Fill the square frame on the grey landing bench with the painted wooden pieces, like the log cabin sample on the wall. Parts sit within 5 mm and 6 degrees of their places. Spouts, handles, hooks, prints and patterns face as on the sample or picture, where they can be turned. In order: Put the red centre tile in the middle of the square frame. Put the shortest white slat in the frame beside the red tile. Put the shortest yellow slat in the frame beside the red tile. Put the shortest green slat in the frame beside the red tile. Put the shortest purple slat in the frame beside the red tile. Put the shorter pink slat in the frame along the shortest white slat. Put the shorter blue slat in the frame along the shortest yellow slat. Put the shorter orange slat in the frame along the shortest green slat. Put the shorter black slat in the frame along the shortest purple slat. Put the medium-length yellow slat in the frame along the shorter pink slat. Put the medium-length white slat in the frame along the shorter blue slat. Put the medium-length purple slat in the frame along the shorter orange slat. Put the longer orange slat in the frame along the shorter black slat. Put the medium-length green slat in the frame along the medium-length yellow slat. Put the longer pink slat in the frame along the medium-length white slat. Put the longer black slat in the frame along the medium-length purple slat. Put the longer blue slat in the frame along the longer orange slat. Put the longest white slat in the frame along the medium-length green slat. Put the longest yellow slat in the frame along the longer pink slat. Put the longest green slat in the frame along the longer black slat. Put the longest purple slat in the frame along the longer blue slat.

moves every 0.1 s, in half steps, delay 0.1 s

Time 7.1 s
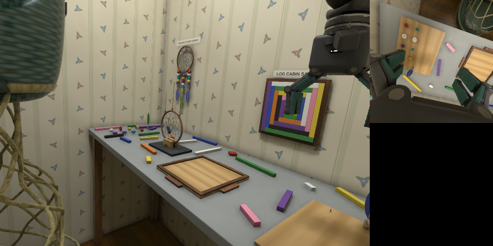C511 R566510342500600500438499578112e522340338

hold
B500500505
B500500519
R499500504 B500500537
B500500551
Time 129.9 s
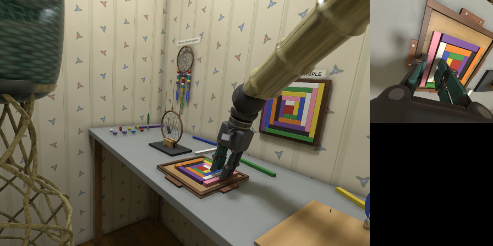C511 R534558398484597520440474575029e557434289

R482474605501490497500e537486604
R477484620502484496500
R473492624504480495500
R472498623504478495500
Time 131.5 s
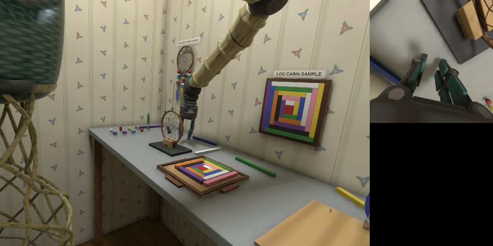C511 R504559501495600507401494515030e548432409

R453500618495474491500e429538599
R453502615496476493500e423528596
R451502616497478495500e416528593
R450498617497480495500e408530591
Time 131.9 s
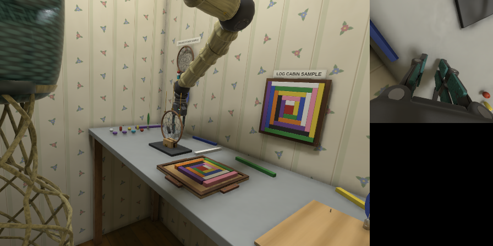C511 R494559527498600502400499496030e531439430

R448500611498482497500e407536582
R453498604501486497500e412534570
R467500576e433528548
R481500549e455516530
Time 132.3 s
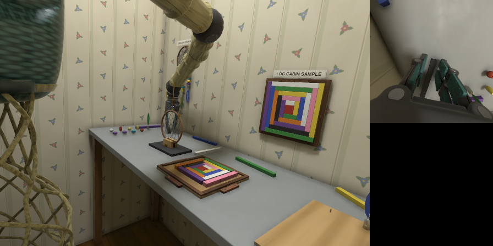C511 R483559548500600500401500486030e513447445

R495500522e481508511
R499500505502500499500
hold
hold
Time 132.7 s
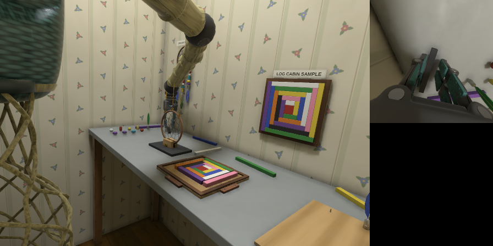C511 R482559551500600501401500486030e510448447

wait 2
R502500499
hold
R502500499
hold
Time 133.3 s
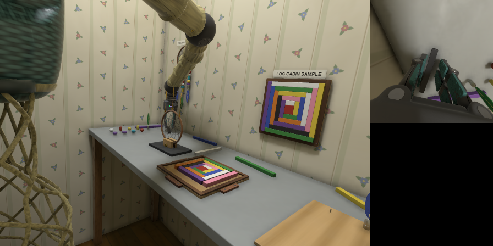C511 R483559551500600501401500486030e510448447

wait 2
R500506500
R499514498
R499520498
R498520501501498502500
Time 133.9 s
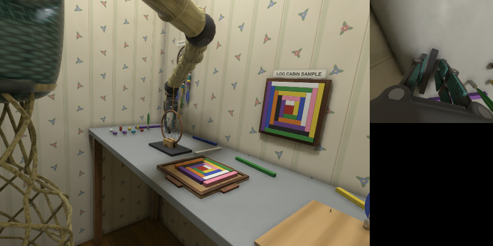C511 R483561551500600501401500486030e510449447

R498516501
R499512498500500500500
hold
R500502500500500500470
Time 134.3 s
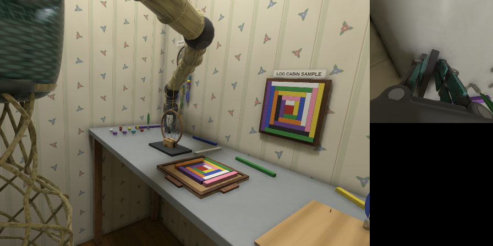C511 R483565551500600501401500485030e509451447

hold
hold
hold
R499498498
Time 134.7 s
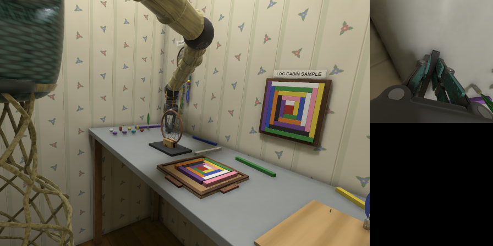C511 R483565551499600501401500485016e509451447

R501488497
R506476487
R529474440e565464460
R554480392e603456428
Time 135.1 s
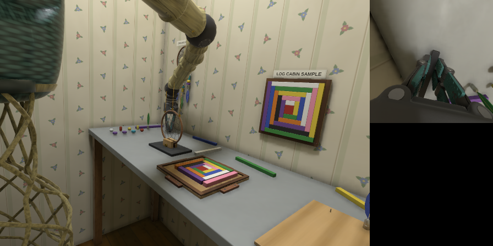C511 R485561546500600501401501485016e515446443

R562482375e608452413
R559478377498500501500e596450411
R554478381e586454410
R550476383
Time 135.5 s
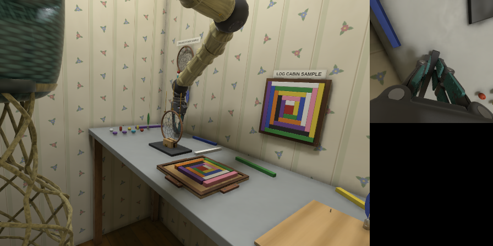C511 R497557520500600502401501485016e537435424

R552476382e573458409
R549474381e566462404
R546474380
R544472380e556462396
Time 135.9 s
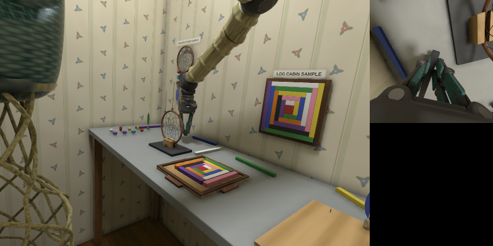C511 R508551494500600502401501485016e551426404

R539476376e551472392
R536476375e546474387
R529478375e541476383
R522480372e534478383
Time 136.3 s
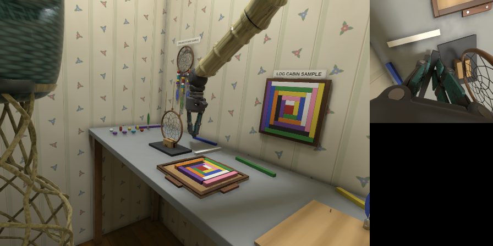C511 R516546468500600502401501485016e561420379

R512486371499500498500e529486382
R506492372502498496500e523492380
R498500370503490493500e516500385
R494506370505478490500e511508383
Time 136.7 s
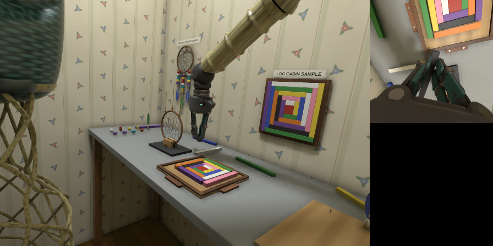C511 R518545440503600504402504482016e566418353

R487514372505468485500e507516385
R484520374507464484500e501522387
R482528378506462482500e497528392
R480534379504462484500e492534390
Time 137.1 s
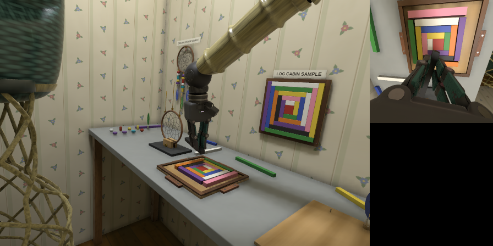C511 R515549413513599511411516458016e567423328

R480536383502466485500
R484536393503472486500
R487530421503482489500
R492522453501492495500
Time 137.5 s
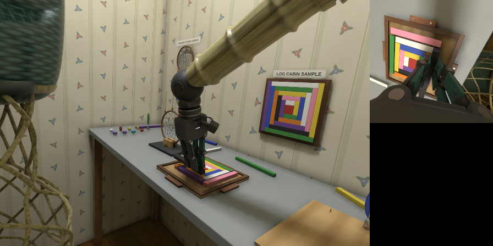C511 R512556390520596518423526441016e563430307

R496512479
hold
hold
R500500500499500498500
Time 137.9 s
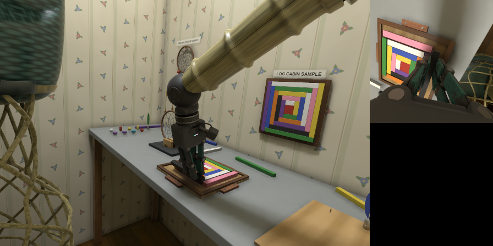C511 R511558388520596517424527440016e563431304

hold
hold
hold
hold
R498498501
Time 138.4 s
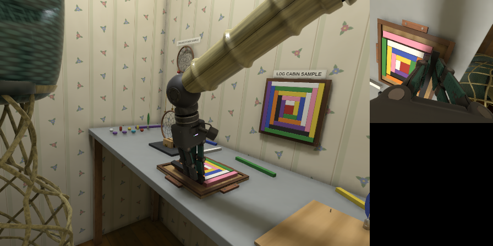C511 R511558387521596517424527440016e563431305

R497498502
hold
R498500501
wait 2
R500508500
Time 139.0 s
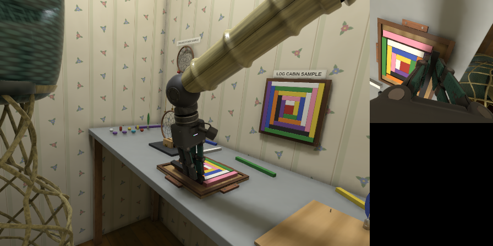C511 R511558388521596517424527440016e563431306

R500516500501498502500
R501516502
R503512501
R504508502
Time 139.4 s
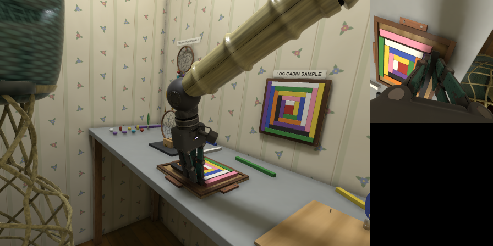C511 R511561388520596518425527440016e564432307

R502506503
hold
R500502500500500500511
hold
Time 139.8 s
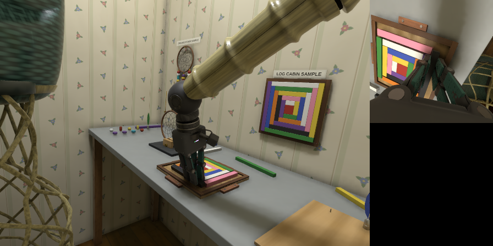C511 R512562388520596518425527440015e564432308

hold
hold
R498496501
R498486504
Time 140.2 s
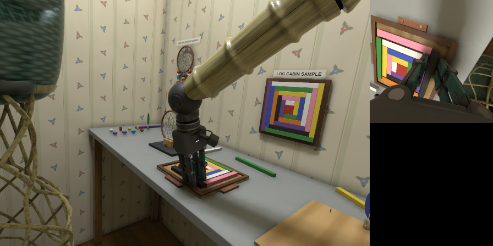C511 R512562388520596518425526440027e564432308

R501474513
R507468554499500498500
R515470598499500498503e521472604
R519478624e519472631
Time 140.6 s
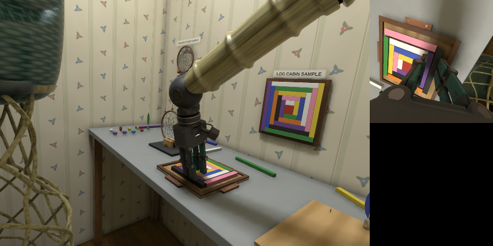C511 R513557396520596518425527440027e566428318

R519488624498498501500e512474631
R518492618498494501500
R519494620
R518498622500496500500
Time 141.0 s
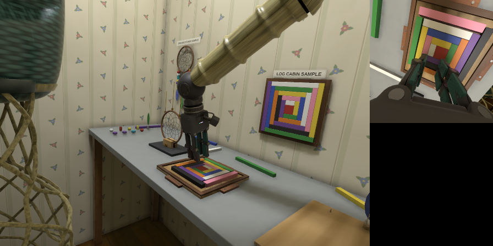C511 R517555422519597517426526438030e567422346

R517500623500494500500e489484608
R517502621499494503500e486492595
R518504618e481492596
R519504620500496500500e477498596
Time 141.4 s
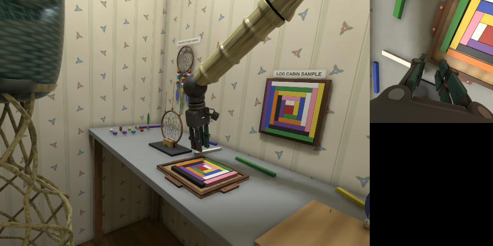C511 R521555449518597516428524435030e564419369

R518506618500496500500e476502587
R518508618e474506584
R519506620501500502500e469508587
R518508618e467516584
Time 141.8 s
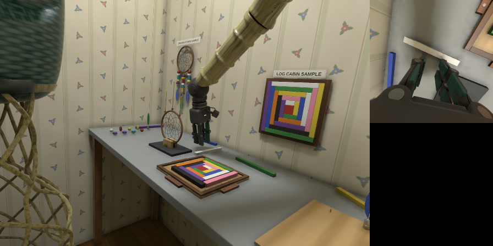C511 R525557475516597516429523434030e558420389

R518510618e465522580
R518510613e465528573
R517510604e465526566
R513508579e472522550
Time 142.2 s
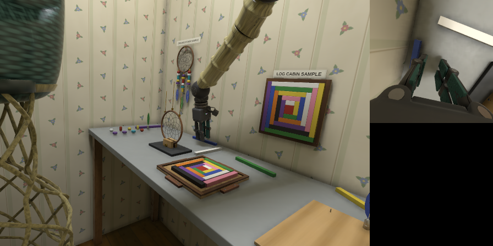C511 R529559500516598516429522434030e550426406

R509506549e483518529
R505504520
hold
hold
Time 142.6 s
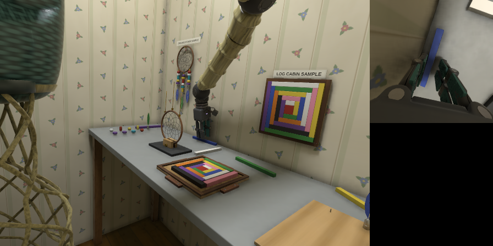C511 R531560509516597516428522434030e547428410

hold
R498500501
hold
R500504500
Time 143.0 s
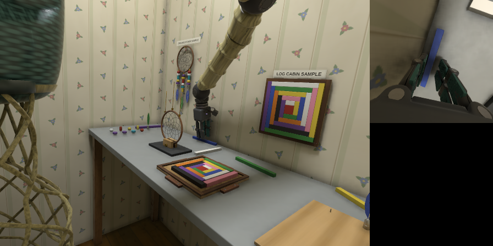C511 R531560509516597516429523434030e547428410

R501512502
R501518502
R502520503
R504516502
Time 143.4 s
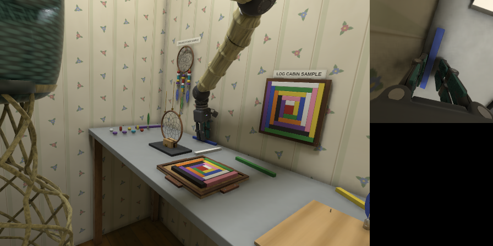C511 R531563509516597516429523434030e546430411

R503512501
R500506500498500501500
R496502498494500506500
R494498494488500512500
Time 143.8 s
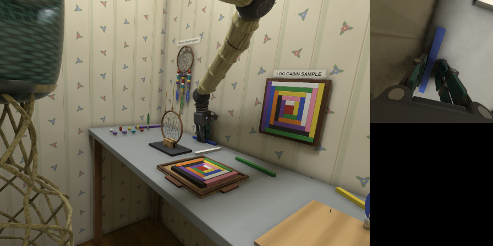C511 R531565510515598515428521433030e546432412

R492496491483500518500
R489496490483500518500
R491498494486500516500
R493498497492500510500
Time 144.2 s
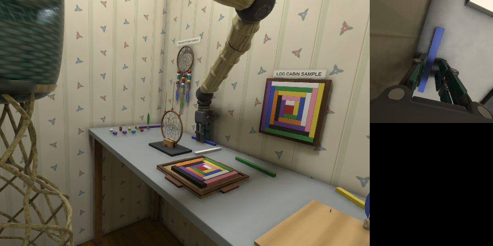C511 R529565508503600504427505432030e546435412

R496498498496500505500e503510493
R499498498498500501470
hold
R498500501
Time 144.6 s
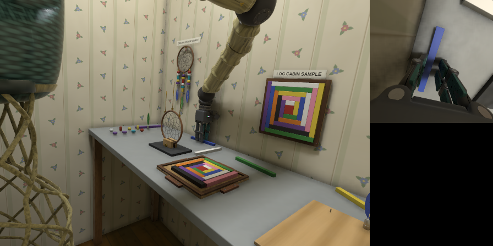C511 R529565507500600501427501432018e546436411

hold
R499494498
R500480496500498500500
R498468471498488501500
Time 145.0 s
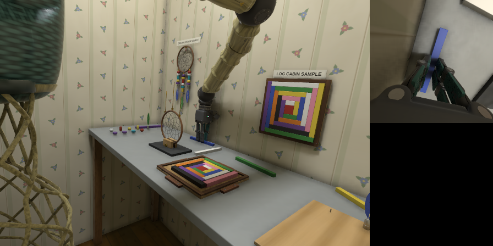C511 R529564507500600501427501432015e547435411

R499462426496470498500
R503464393493456497500e541454428
R505470385491448496500e542462418
R502480389489444497500e533472431
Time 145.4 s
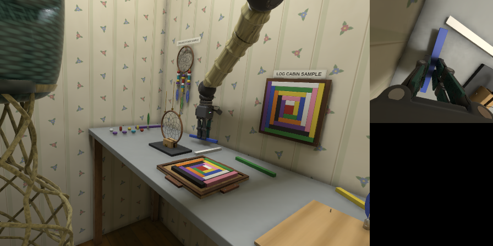C511 R529556491502600499445500416015e555425397

R498486393487442498500e525466440
R488494395485442498500e520472448
R480496395485440498500e514478458
R474498396486438499500e512478462
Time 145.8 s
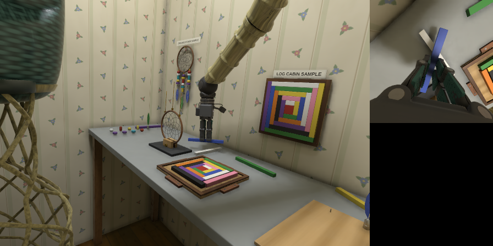C511 R528554468506599492486493401015e559419385

R466504399484440500500e508482471
R458506404484442500500e505486481
R450508402482442502500e503486489
R444508405483446503500e499492498
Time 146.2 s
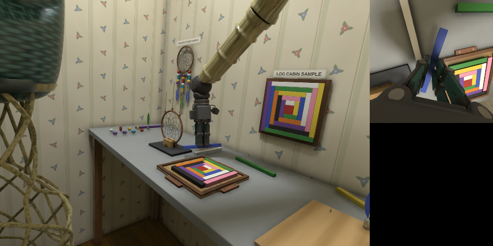C511 R520555446511598486530483406015e561416380

R439512411485452502500e499498505
R444514427488464503500
R459512452492478502500
R477508474495490503500
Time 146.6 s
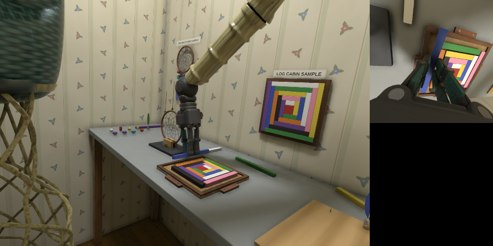C511 R509557429515597481558475422015e560416382

R489502490498496501500
R496500498
hold
hold
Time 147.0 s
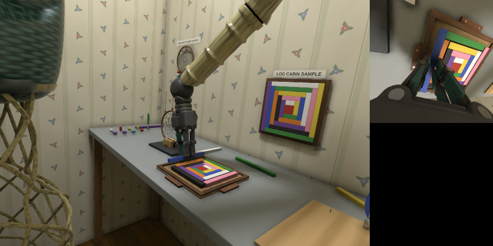C511 R507558426515597480560475424015e560416382

R500506500498500501500
R501514497e499512505
R501516497e501514502
R501510497e500512500
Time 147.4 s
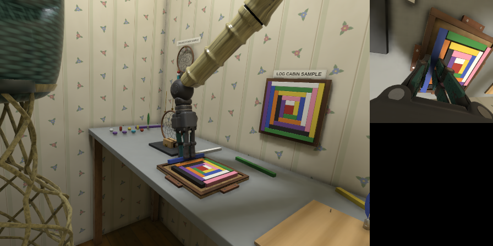C511 R507560426515597479560474424015e560418383

R502506496e501508497
R502502496
R502504496
R502504496
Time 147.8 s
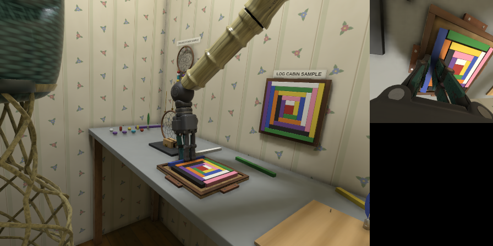C511 R507562425515597479560475424015e560418382

R501504497
R500502500499500498511
R500500500
hold
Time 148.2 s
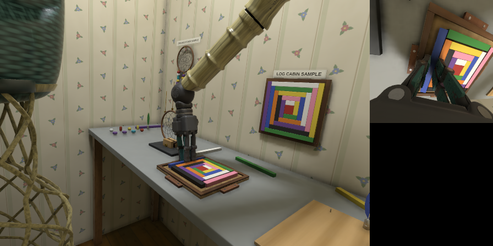C511 R508562425515597479560474424020e560419383

hold
R500498500
R501486502
R506472513501500502500
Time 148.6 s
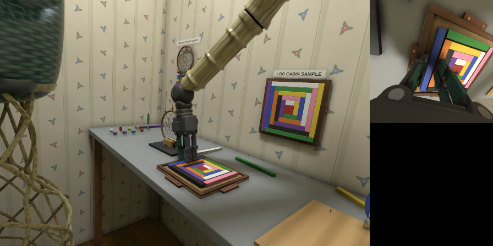C511 R508562425515597479560474424027e560418382

R532468556509500506503e504480479
R560470602513502511503e506488475
R575480623517502513500e506500480
R572492622518500515500e503508493
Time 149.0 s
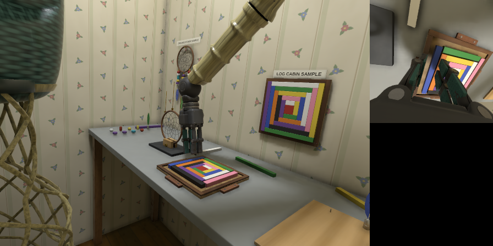C511 R516556440510598485561482422030e561415378

R569504617520500514500e503520501
R563512607519500512500e501530509
R545518578512500509500e498528515
R525522545508500505500e496526516
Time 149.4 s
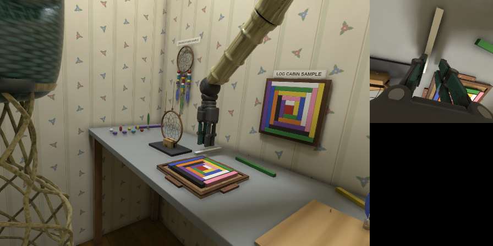C511 R531557463500600497561498421030e561420381

R511514522e498516508
Re499506503
hold
R499500498
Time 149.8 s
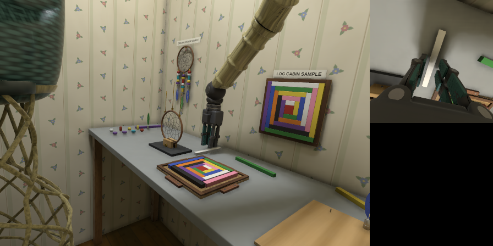C511 R533559467499600500561500421030e561422382

hold
hold
R499508498
R499516498
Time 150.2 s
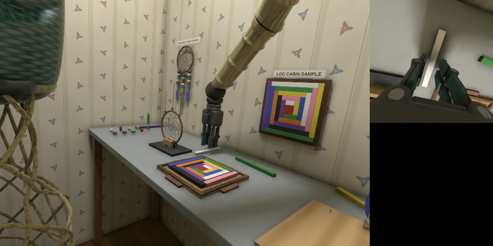C511 R533559467499600500561501421030e561422382

R500520500
R500520500
R500516500
R498510501
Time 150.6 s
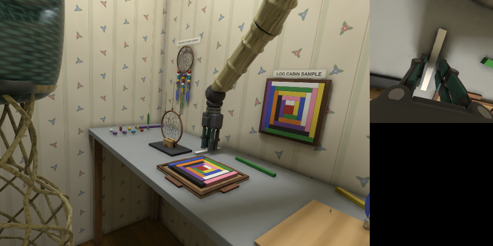C511 R533564467499600500561500421030e560424383

R498504501e499508503
R497502499499500498470e500506500
hold
hold
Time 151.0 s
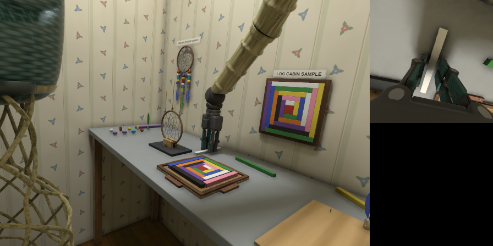C511 R533565467499600499561500421017e560425383

hold
R500498500
R499486498
R499472491500508500500
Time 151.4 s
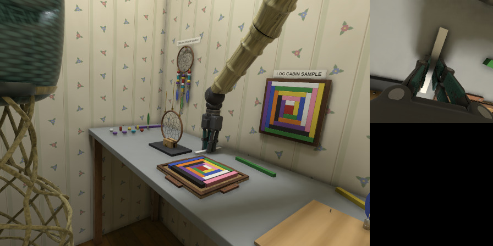C511 R533564467499600499561500421015e560425383

R504466467499530503500
R509466445498554504500e517480440
R510474435496564505500e520488429
R510482440493566504500e514490442
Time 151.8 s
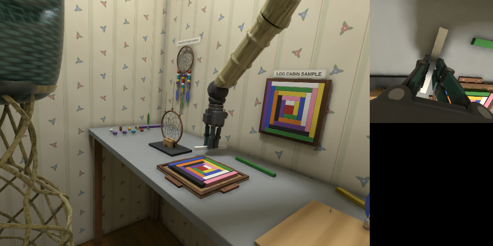C511 R535557457497600499532500405015e563420372

R508490444493566504500e512492446
R506490445492566502500e510494447
R506492445492566502500e508496451
R506496445491564501500e508500451
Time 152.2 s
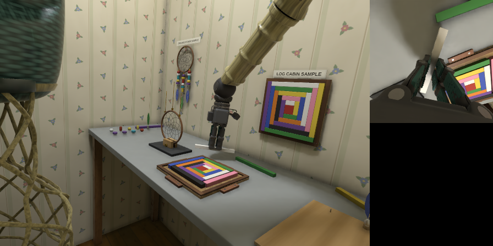C511 R536555446494600496489496401015e565419363

R511498444491566501500
R508502441491566501500
R507506439491562501500e504506446
R508506441490558499500
